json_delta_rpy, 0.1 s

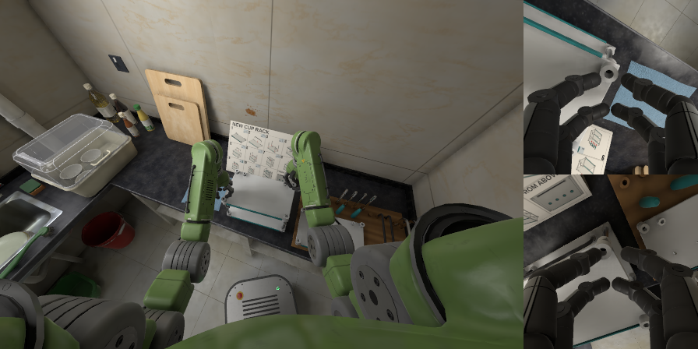R 490 -221 209, 0 -1 -100, -79 -62 1, 19, tips 18 -17 146, 18 19 147, -18 8 143, -18 -9 143. L 502 98 203, 0 0 -100, 4 100 0, 20, tips 18 18 146, 18 -18 146, -18 -8 143, -18 8 143. Base. Camera 107 -12 864, 57 -9 -82, -16 -99 0

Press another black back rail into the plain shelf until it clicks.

{"right": {"position": {"x": -13.0, "y": -17.9, "z": -2.7}, "rotation": {"roll": -0.8, "pitch": 0.2, "yaw": -7.4}, "grip": 0.25, "thumb": {"thumb_x": 0.0, "thumb_y": -1.2, "thumb_z": 0.0}, "middle": {"middle_x": 0.0, "middle_y": 3.5, "middle_z": 1.1}, "ring": {"ring_x": 0.0, "ring_y": -2.7, "ring_z": 1.1}}, "left": {"position": {"x": -4.1, "y": 12.2, "z": 5.2}, "rotation": {"roll": -0.1, "pitch": -0.5, "yaw": -0.5}, "grip": 0.24, "thumb": {"thumb_x": 0.0, "thumb_y": 1.4, "thumb_z": 0.0}, "index": {"index_x": 0.0, "index_y": -1.5, "index_z": 0.0}, "middle": {"middle_x": 0.0, "middle_y": -4.7, "middle_z": 1.1}, "ring": {"ring_x": 0.0, "ring_y": 4.8, "ring_z": 1.1}}}
